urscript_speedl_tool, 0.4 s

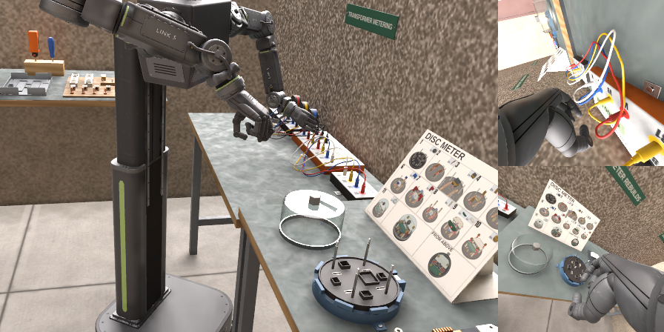R 39 379 992, 0 100 0, 98 0 -19, 12, tips 14 22 91, 14 57 92, 5 37 62, -8 34 55, -18 33 50. L 319 614 1794, 87 46 16, -19 0 98, 8, tips 14 -25 90, 15 -54 92, 5 -36 62, -8 -34 55, -18 -33 50. Base. Camera 731, 3 40 91, 100 -8 0

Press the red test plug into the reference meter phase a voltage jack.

speedl(in_tool([0.001, 0.000, 0.000, 0.00, 0.00, 0.00]), a=5) # right
rq_move(218) # right
set_thumb([0.000, 0.000, 0.000]) # right
set_index([0.000, 0.000, 0.000]) # right
set_middle([0.000, 0.000, 0.000]) # right
set_ring([0.000, 0.000, 0.000]) # right
set_little([0.000, 0.000, 0.000]) # right
speedl(in_tool([0.058, 0.002, 0.085, 0.02, -0.03, 0.01]), a=5) # left
rq_move(230) # left
set_thumb([0.000, 0.000, 0.000]) # left
set_index([0.000, 0.000, 0.000]) # left
set_middle([0.000, 0.000, 0.000]) # left
set_ring([0.000, 0.000, 0.000]) # left
set_little([0.000, 0.000, 0.000]) # left
set_base([0.000, 0.000, 0.000])
